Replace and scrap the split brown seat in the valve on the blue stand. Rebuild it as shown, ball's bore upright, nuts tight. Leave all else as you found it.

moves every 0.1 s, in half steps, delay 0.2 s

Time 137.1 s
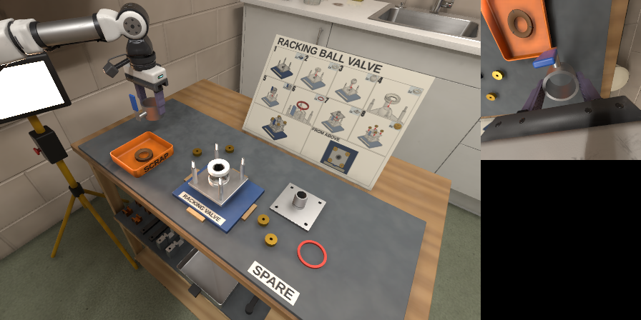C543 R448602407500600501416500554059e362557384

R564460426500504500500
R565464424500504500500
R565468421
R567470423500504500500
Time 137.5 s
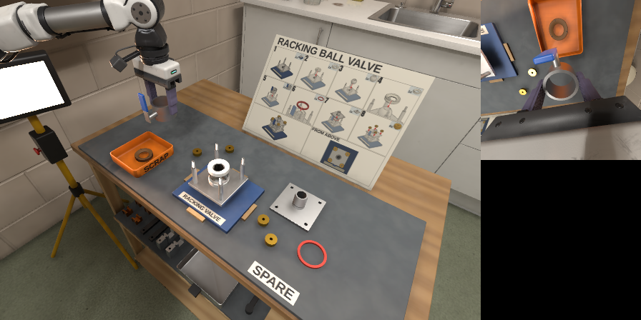C543 R461593392500600500417500556059e374551387

R567474423
R566480420500504500500
R568484418
R569490420499504499500
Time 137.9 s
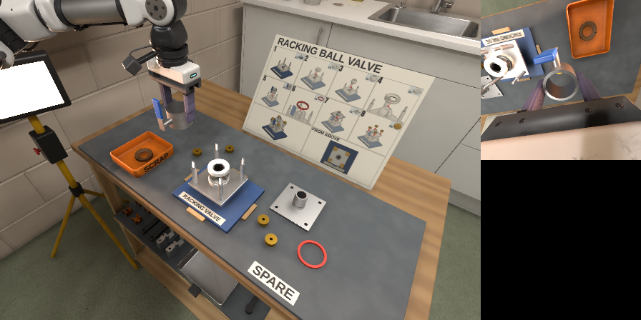C543 R475588375500600500419500558059e389545388

R569496420499504499500
R564508426
R554518436500502500500
R538528453
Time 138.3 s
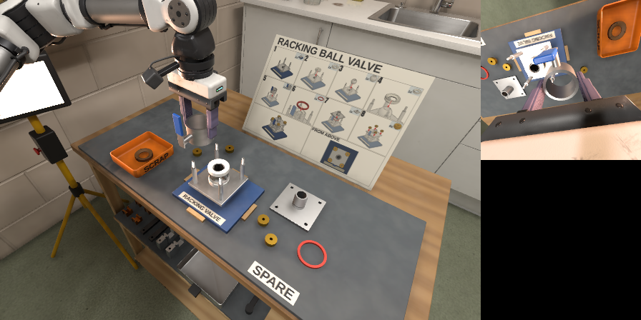C543 R488587360500600500420500560059e403542388

R522534474500502500500
R508528488
hold
R500500500
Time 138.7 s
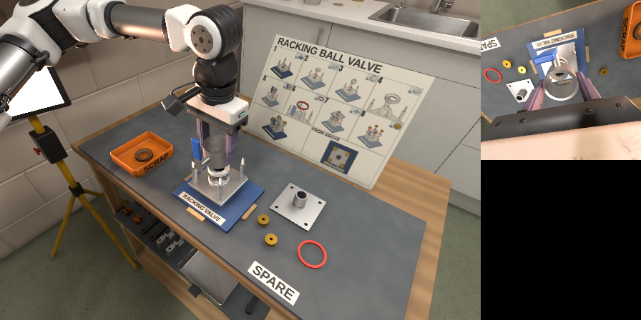C543 R496592349500600501421500561059e414543387

hold
hold
R500500500
R501504501500496500500
R501508501500494500500
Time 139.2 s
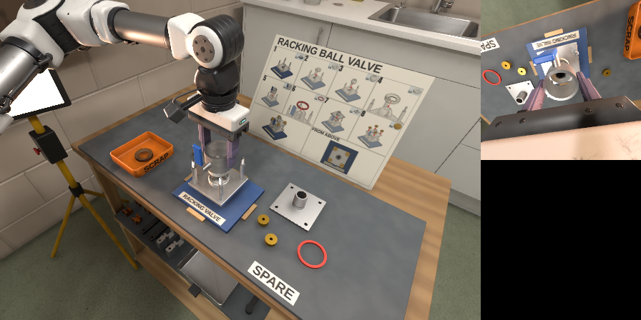C543 R497594349500600500421500561059e415544387

R501508501
R500508500
R500510500
R500512500
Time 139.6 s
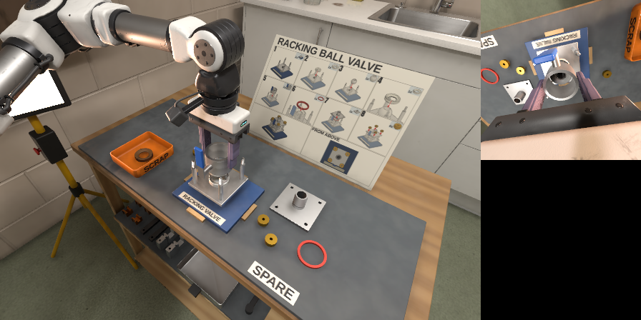C543 R497596349500600500419500559059e415544387

R501514501
R501512501499500499500
R500508500
R500508500
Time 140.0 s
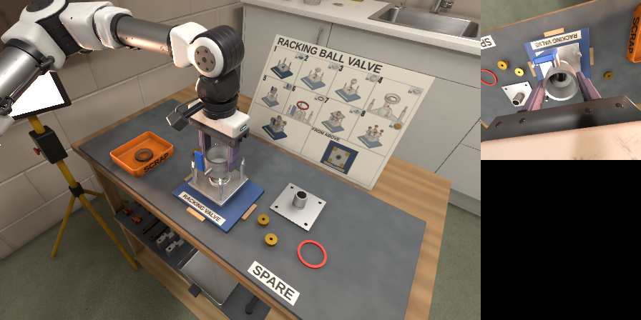C543 R497599349500600500419500559059e415546388

R500508500
R499508499
R499508499
R500508500
